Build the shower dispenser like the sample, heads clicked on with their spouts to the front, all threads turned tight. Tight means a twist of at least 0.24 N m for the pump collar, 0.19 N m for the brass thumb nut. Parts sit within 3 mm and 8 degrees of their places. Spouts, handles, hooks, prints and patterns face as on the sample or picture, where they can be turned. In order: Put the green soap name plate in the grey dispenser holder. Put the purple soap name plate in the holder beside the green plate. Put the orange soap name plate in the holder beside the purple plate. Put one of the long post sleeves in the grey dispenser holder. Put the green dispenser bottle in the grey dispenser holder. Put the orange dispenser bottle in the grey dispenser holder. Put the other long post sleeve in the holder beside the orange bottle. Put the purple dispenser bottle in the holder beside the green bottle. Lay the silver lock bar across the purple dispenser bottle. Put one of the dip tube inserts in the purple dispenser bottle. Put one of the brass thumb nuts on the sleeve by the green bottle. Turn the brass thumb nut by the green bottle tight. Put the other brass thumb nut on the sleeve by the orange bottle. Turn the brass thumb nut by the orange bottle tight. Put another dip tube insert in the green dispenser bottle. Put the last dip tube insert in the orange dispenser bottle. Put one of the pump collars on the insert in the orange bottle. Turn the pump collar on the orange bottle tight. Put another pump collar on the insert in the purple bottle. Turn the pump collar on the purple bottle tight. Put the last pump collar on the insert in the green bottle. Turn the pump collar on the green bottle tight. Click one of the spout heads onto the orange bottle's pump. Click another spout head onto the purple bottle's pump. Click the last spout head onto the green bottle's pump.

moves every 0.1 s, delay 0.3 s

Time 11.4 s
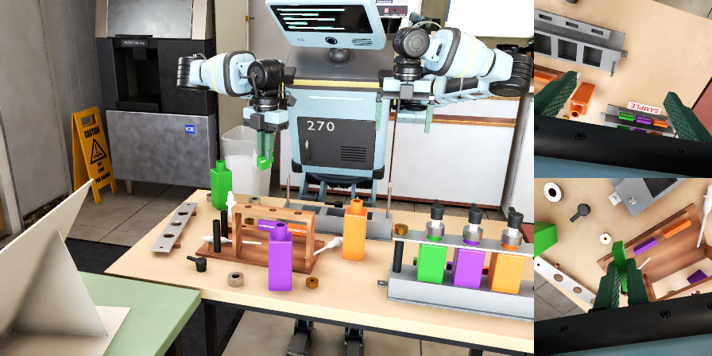C521 R501595547499600500588501452011e446549599 L585578544501600500597500475110e657545560

R533510519500461499500
R530516517500461499500e512510489
R527521516500461500500e513510489
R524527514500462500500e512514489
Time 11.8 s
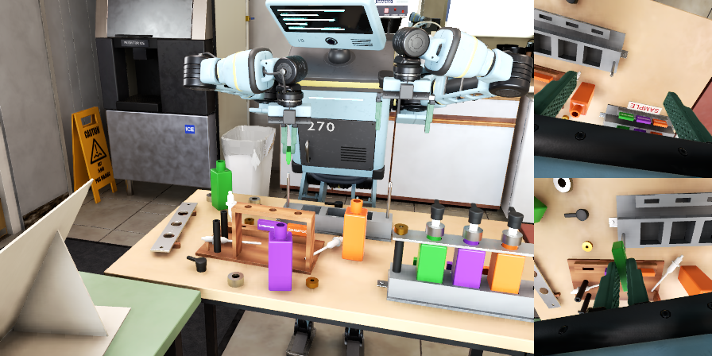C521 R516596555499600500600501508011e452550595 L585578544501600500597500475110e657545560

R521533512501462500500e510519490
R516538509500464499500
R511540507500467499500
R507538504500472500500
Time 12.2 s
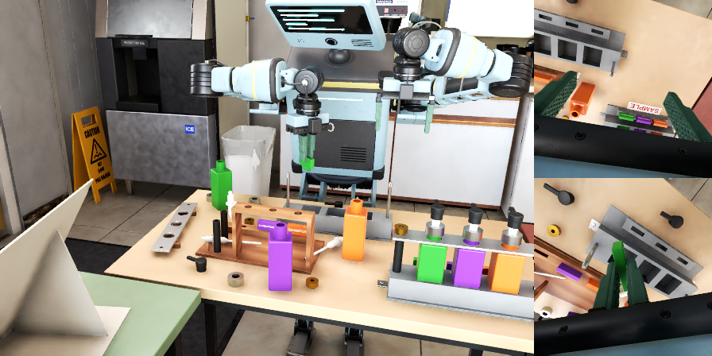C521 R527606562499600500579501561011e457556590 L585578544501600500597500475110e657546560

R505534502500476500500
R503528501499482500500
R501522501499487500500
R500516501500492500500
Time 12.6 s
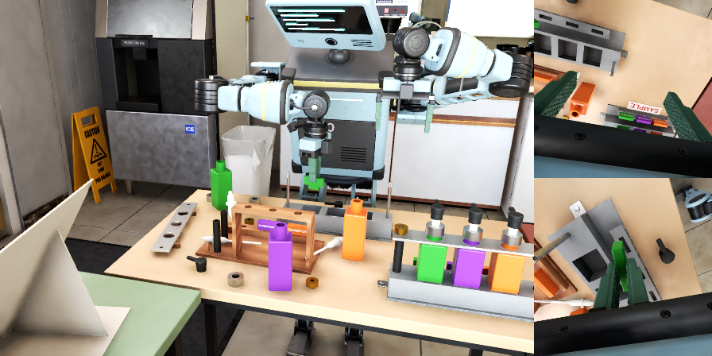C521 R532623564499600500543500590011e459567587 L585578544501600500597500475110e657546560

R499511500
R500506500500499500500
hold
hold
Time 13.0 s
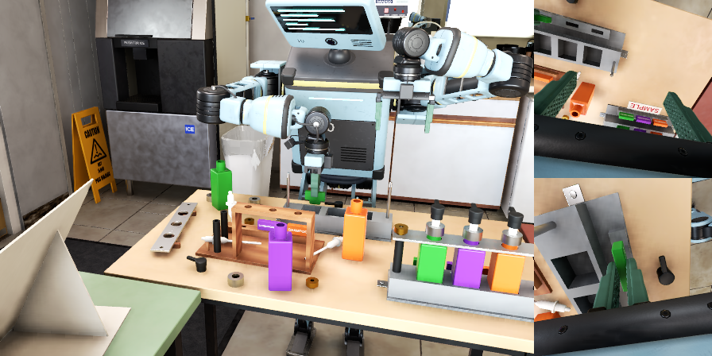C521 R532632565499600500526500596011e460571587 L585578544501600500597500475110e657546560

hold
R500502499500501499500e498498501
R500505498
R500506499
R500506500
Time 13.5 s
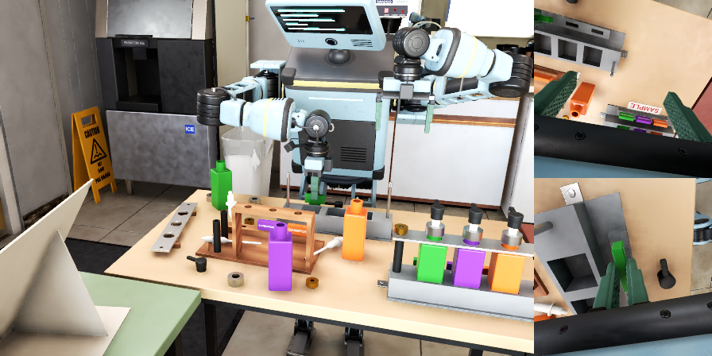C521 R532633565499600500526500597011e459571587 L585578544501600500597500475110e657545560

R500506500
R500506500
R500506500
R500505500
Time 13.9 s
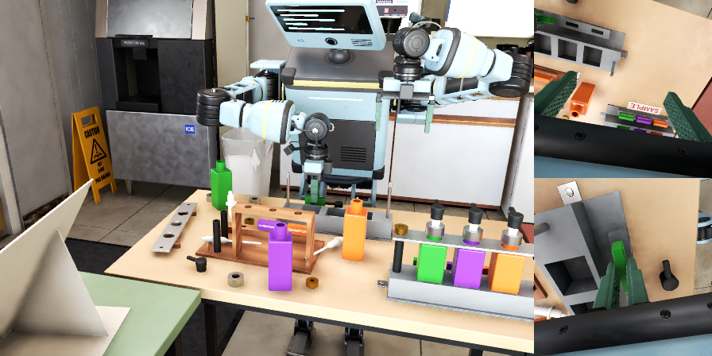C521 R532635564500600500527500596011e460572587 L585578544501600500597500475110e657545560

R500503500
hold
hold
R500502500500500499514
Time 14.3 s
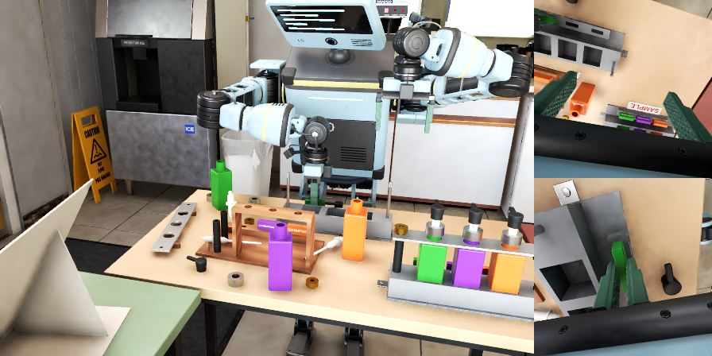C521 R532637564500600500527500596011e460573587 L585578544501600500597500475110e657545560

hold
hold
hold
R500499500
hold
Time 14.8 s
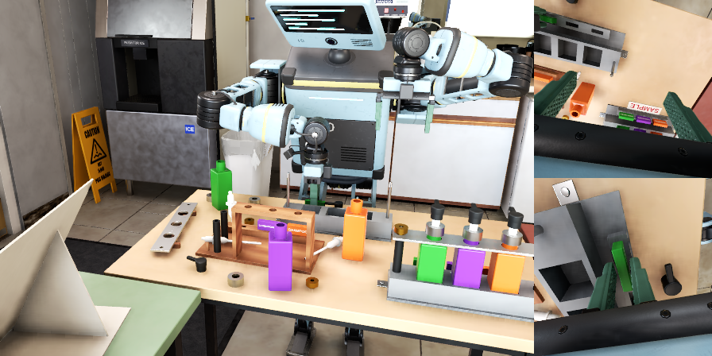C521 R532638564501600500527500596025e459574588 L585578544501600500597500475110e657545560

hold
R500500500
hold
R500497500
R500492500
R500485500500504500500
R500478500500510500500
R499471499500518500500
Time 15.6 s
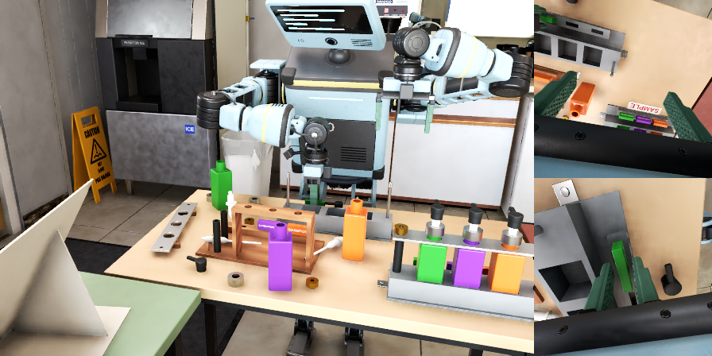C521 R532637564501600500527500596025e459573588 L585578544501600500597500475110e657545560

R498466498500526500500e499480501
R497463497501532500500e499475502
R495463495501535500500
R493467492501537500500
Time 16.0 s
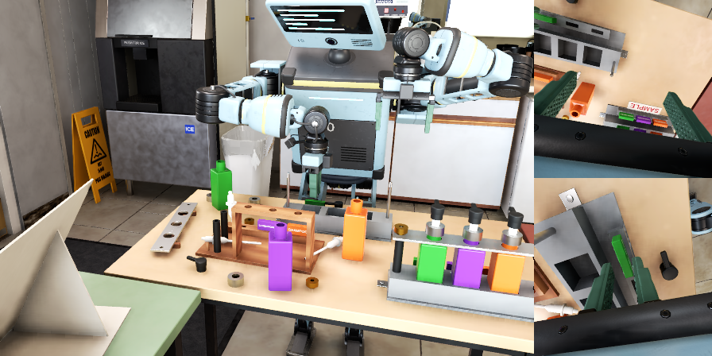C521 R532626564501600499545500589025e459567588 L585578544501600500597500475110e657545560

R492472491501537501500
R490476489500537501500
R488480487500538500500e496486504
R486484485500538500500e496487505
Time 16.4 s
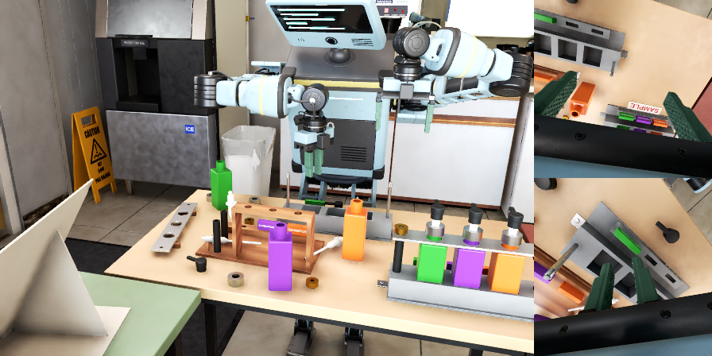C521 R530611562501600500584500554025e458558589 L585578544501600500597500475110e657545560

R484489483500537500500e495491505
R483494481500537500500e496493504
R481500480501537500500
R480503478500537500500
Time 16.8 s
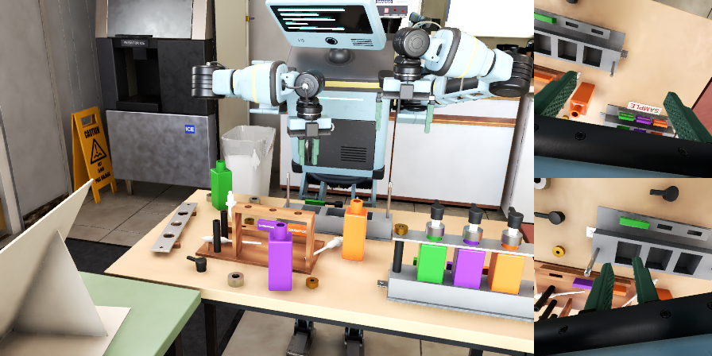C521 R524603556500600499600500501025e456553591 L585578544501600500597500475110e657545560

R478507477500537501500
R478509476500538501500
R478512477500538500500e498503501
R480514478500537500500e499503500
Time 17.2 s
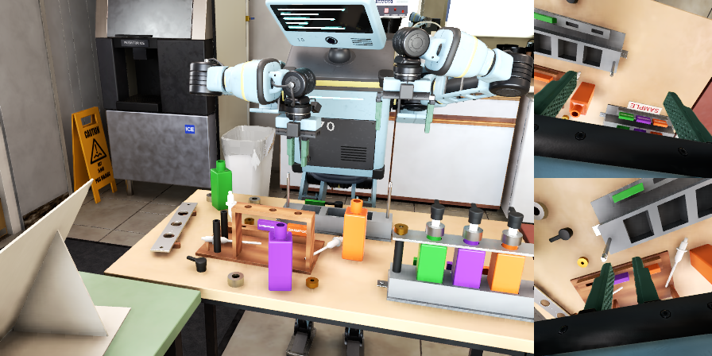C521 R516603547500600500585500448025e454553592 L585578544501600500597500475110e657545560

R481515479500537500500e500505499
R483518481500536501500
R484521483500536501500
R487522487499533500500
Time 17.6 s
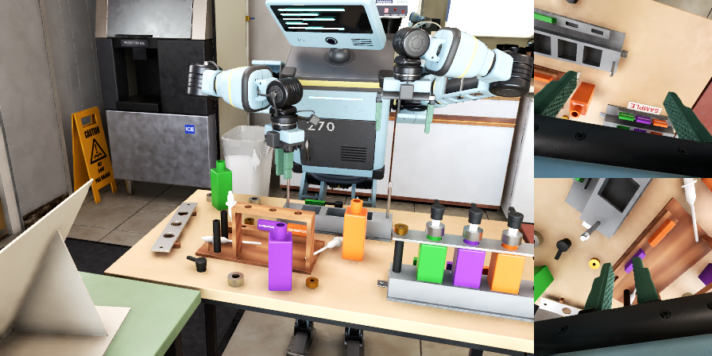C521 R507608537500600500544500410025e454555592 L585578544501600500597500475110e657545560

R490522490499528500500
R494521494499522500500
R497518496500517500500e502505498
R498515498500512500500
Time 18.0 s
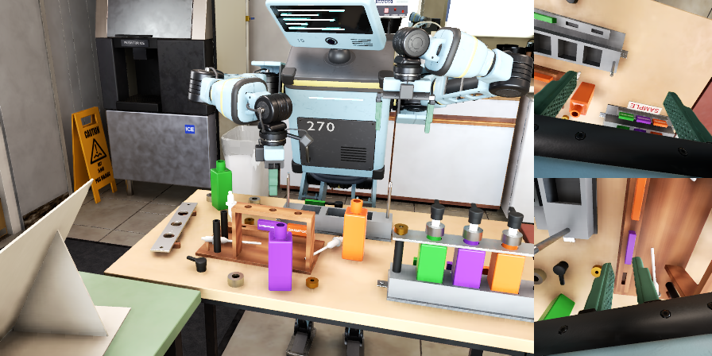C521 R500617530500600500494500400025e454560591 L585578544501600500597500475110e657545560

R500510500500507501500
R500507501 L500500500
hold
hold
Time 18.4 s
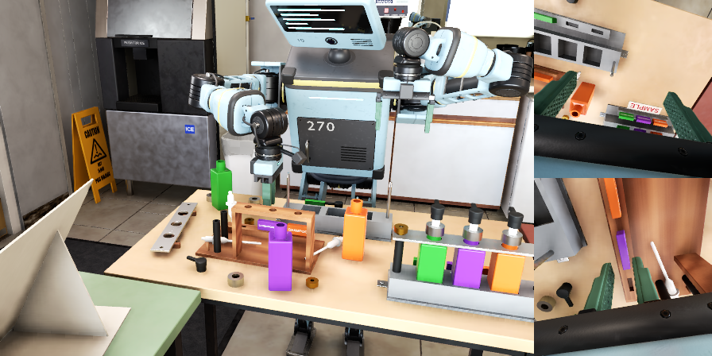C521 R499624529500600500471500404025e455562591 L585578544501600500597500475110e657545560

hold
R500503500500500499512
R500508499
R499515499
R500520499501500500500
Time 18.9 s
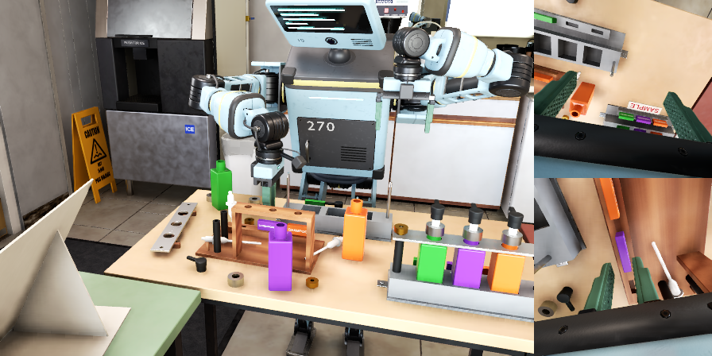C521 R499626529499600500470500405025e455563591 L585578544501600500597500475110e657545560

R500519499
R500516500
R500511500
R500507500
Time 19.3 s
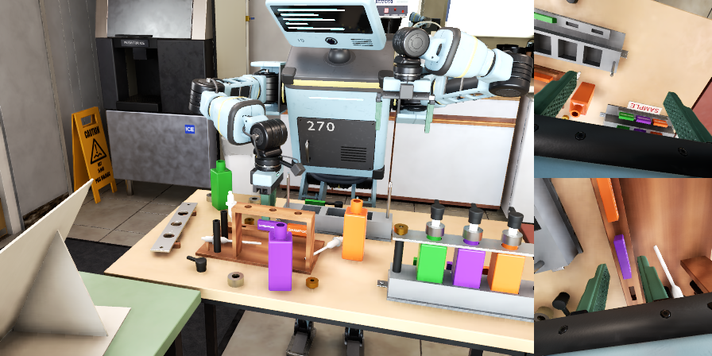C521 R499632529500600501470501405037e455567590 L585578544501600500597500475110e657545560

R500504500
hold
hold
hold
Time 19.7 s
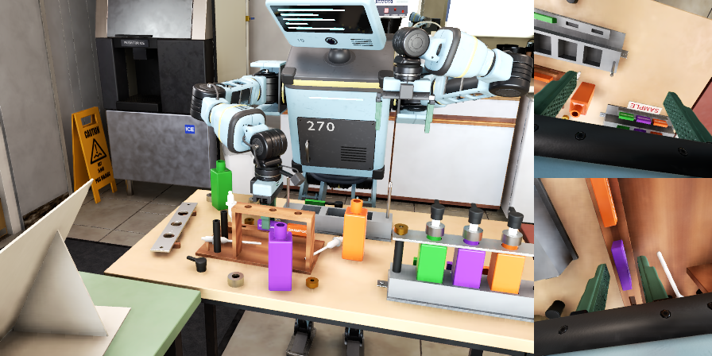C521 R499637528500600501470501405037e455569590 L585578544501600500597500475110e657545560

R500499500500500500463
hold
hold
hold
hold
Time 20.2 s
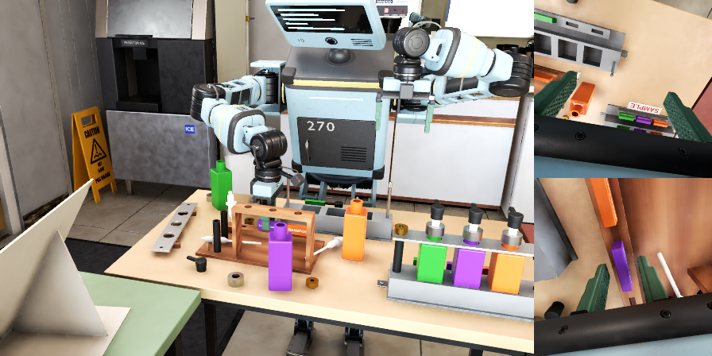C521 R499637529500600501470501405024e455569590 L585578544501600500597500475110e657545560

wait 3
R500495500
R501489500500499500500
R502483501500493500500
R504481502500485500500e500487501
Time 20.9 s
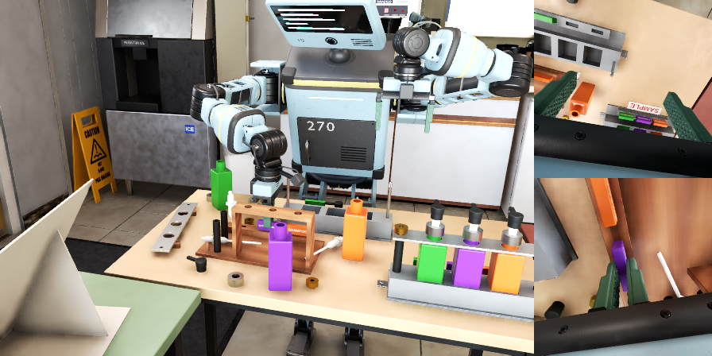C521 R499637529500600501470501405011e455569590 L585578544501600500597500475110e657545560

R509482506500476500500
R515484509500469500500
R520488512500465499500
R522489513500464499500
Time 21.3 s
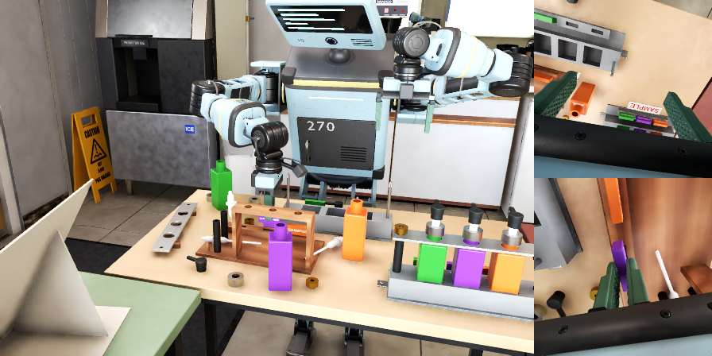C521 R500629529500600501485501401011e455564590 L585578544501600500597500475110e657545560

R523492515500463500500e506493497
R524492515500463500500
R525493515500463500500
R525494515500463499500
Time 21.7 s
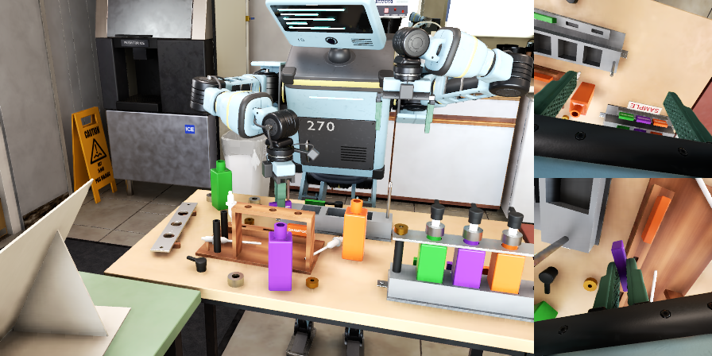C521 R509624535500600500536501407011e457562589 L585578544501600500597500475110e657545560

R526495516500463499500
R526495516500464500500e510498495
R526496516500464500500e513495494
R525496516500463500500
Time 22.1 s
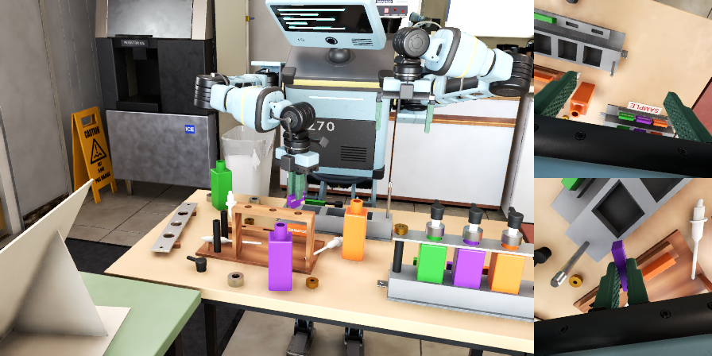C521 R520621541500600500580500441011e460561588 L585578544501600500597500475110e657545560

R525497515500463499500
R524500515501463500500
R523501514500463500500
R522501513500463500500e513500495
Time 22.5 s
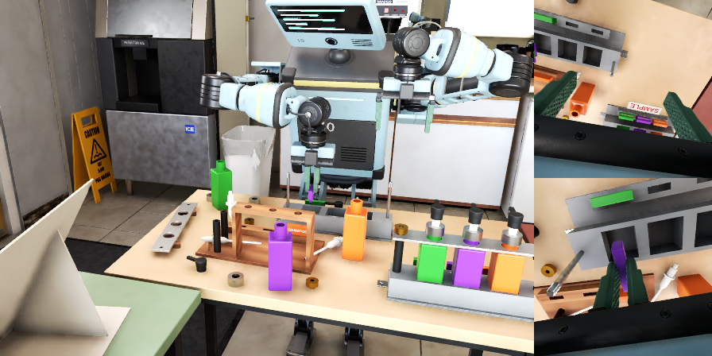C521 R531620548499600500600501492011e465561585 L585578544501600500597500475110e657545560

R521504513500464500500e514500495
R520506513500464500500e514503495
R518509511500464499500e511506496
R516512509500465499500
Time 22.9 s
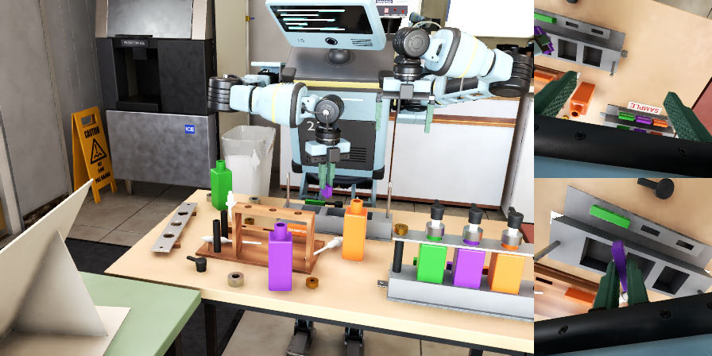C521 R541620554499600500589501545011e471561583 L585578544501600500597500475110e657546560

R511515507500469500500
R508516506500473500500
R505515503500479500500
R502513501499484500500
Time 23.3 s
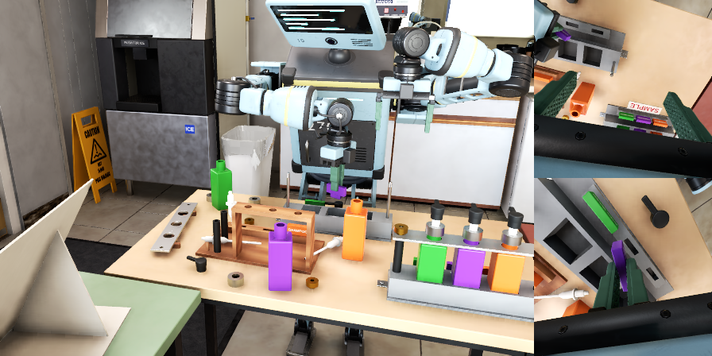C521 R548625558499600500554501584011e476565581 L585578544501600500597500475110e657545560

R501511501500491500500
R500509501500496500500
hold
R500501500
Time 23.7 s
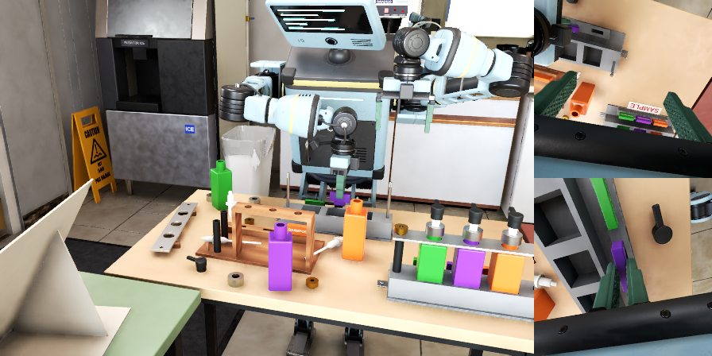C521 R550631560499600499528501596011e477569581 L585578544501600500597500475110e657545560

hold
hold
R500502500500501499500
R499505500
R498507500500501499500
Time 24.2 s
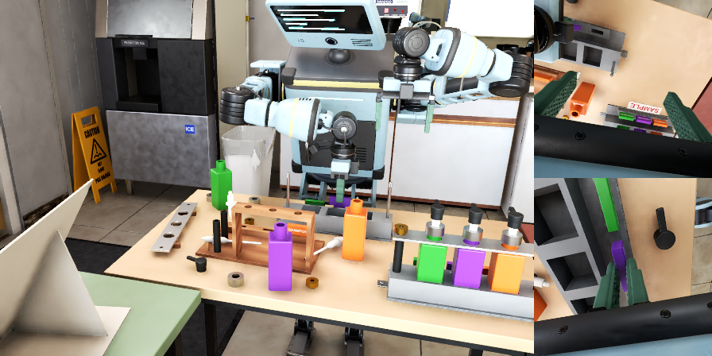C521 R550633560499600499526501597011e477569581 L585578544501600500597500475110e657545560

R499507500
R500506500
R500506500
R500506500
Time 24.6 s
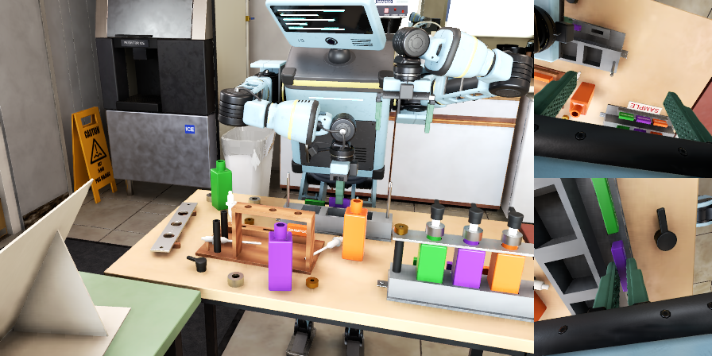C521 R549635560500600499527500596011e476571581 L585578544501600500597500475110e657545560

R500505500
hold
R500501500
hold
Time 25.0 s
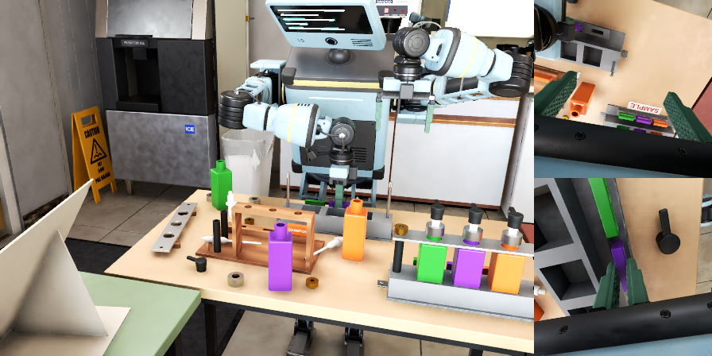C521 R549638560500600500527500596011e476573581 L585578544501600500597500475110e657545560

hold
R500501500500500500514
hold
hold
hold
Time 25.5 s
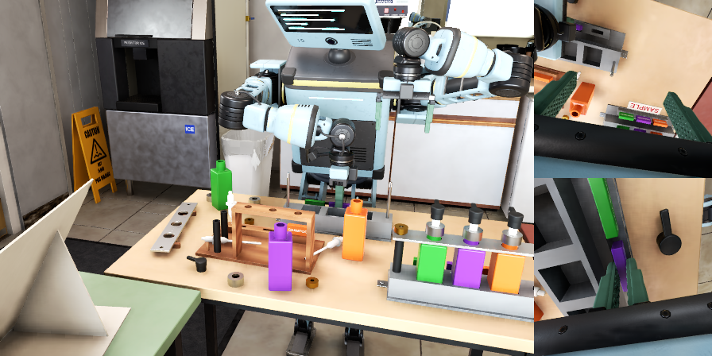C521 R549638560500600499527500596018e476573581 L585578544501600500597500475110e657545560

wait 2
R500494500e499493500 L505500499
R500488500500501500500 L511500497
R499483499500509500500 L520500495e517496511
R498481497500519500500 L528500493e523494516
